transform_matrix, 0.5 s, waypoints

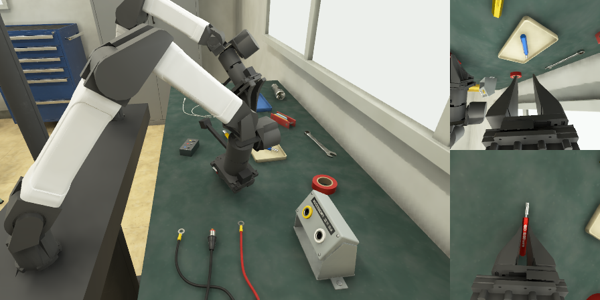R 415 -43 19, -8 37 -93, 89 44 10, 10. L 529 137 115, 46 -49 -74, 74 68 1, 28. Camera 358 -657 467, 9 85 -52, 99 -12 -2
right matrix: -0.447 0.891 -0.078 0.415 0.817 0.442 0.370 -0.043 0.365 0.102 -0.926 0.019; gripper: 0.010
left matrix: -0.494 0.736 0.463 0.529 0.546 0.677 -0.493 0.137 -0.677 0.009 -0.736 0.115; gripper: 0.028

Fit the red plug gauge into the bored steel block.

right matrix: -0.841 0.523 0.140 0.405 0.532 0.750 0.393 -0.017 0.101 0.404 -0.909 0.052; gripper: 0.000
left matrix: -0.492 0.736 0.465 0.529 0.546 0.677 -0.494 0.137 -0.678 0.011 -0.735 0.115; gripper: 0.027
